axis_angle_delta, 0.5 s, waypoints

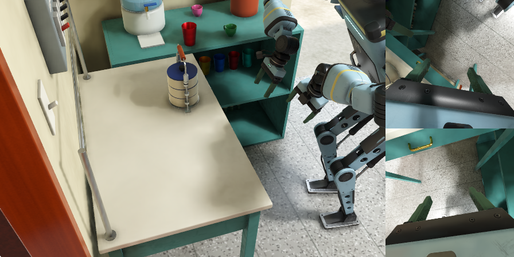R 463 -59 144, 41 9 -91, 21 -98 -1, 90. L 381 163 205, 26 -28 -93, -47 80 -37, 90. Base. Camera 821 1205 1145, -3 -72 -69, -100 8 -3

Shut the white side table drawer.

done
